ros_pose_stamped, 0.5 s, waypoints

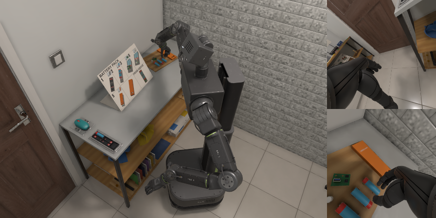R 156 -756 826, 17 15 -97, -74 -64 -23, 23, tips 13 21 105, 20 57 106, 5 58 105, -8 34 56, -18 33 50. L 331 330 732, 0 0 -100, -100 0 0, 81, tips 13 10 103, 18 -89 104, 3 -89 105, -11 -90 102, -24 -88 86. Base. Camera 349 996 2116, -7 -67 -74, -99 12 -1
right_pose: {position: {x: 0.1563, y: -0.7556, z: 0.8258}, orientation: {x: -0.903, y: 0.414, z: -0.047, w: 0.105}}
right_gripper: {position: 0.0235}
right_thumb: {thumb_x: 0.0127, thumb_y: 0.0214, thumb_z: 0.1045}
right_index: {index_x: 0.0200, index_y: 0.0574, index_z: 0.1056}
right_middle: {middle_x: 0.0053, middle_y: 0.0577, middle_z: 0.1052}
right_ring: {ring_x: -0.0081, ring_y: 0.0339, ring_z: 0.0555}
right_little: {little_x: -0.0180, little_y: 0.0329, little_z: 0.0502}
left_pose: {position: {x: 0.3307, y: 0.3295, z: 0.7323}, orientation: {x: 0.707, y: -0.707, z: -0.001, w: 0.000}}
left_gripper: {position: 0.0806}
left_thumb: {thumb_x: 0.0126, thumb_y: 0.0103, thumb_z: 0.1033}
left_index: {index_x: 0.0177, index_y: -0.0890, index_z: 0.1043}
left_middle: {middle_x: 0.0034, middle_y: -0.0895, middle_z: 0.1053}
left_ring: {ring_x: -0.0106, ring_y: -0.0901, ring_z: 0.1021}
left_little: {little_x: -0.0237, little_y: -0.0878, little_z: 0.0858}
base: {forward: 0.0000, left: 0.0000, turn_left: 0.000}

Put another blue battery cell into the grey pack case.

right_pose: {position: {x: 0.1531, y: -0.7754, z: 0.8097}, orientation: {x: -0.890, y: 0.441, z: -0.050, w: 0.100}}
right_gripper: {position: 0.0225}
right_thumb: {thumb_x: 0.0128, thumb_y: 0.0213, thumb_z: 0.1045}
right_ring: {ring_x: -0.0081, ring_y: 0.0344, ring_z: 0.0547}
right_little: {little_x: -0.0175, little_y: 0.0328, little_z: 0.0496}
left_pose: {position: {x: 0.3314, y: 0.3306, z: 0.7315}, orientation: {x: 0.707, y: -0.707, z: -0.001, w: 0.000}}
base: {forward: 0.0001, left: 0.0002, turn_left: 0.000}
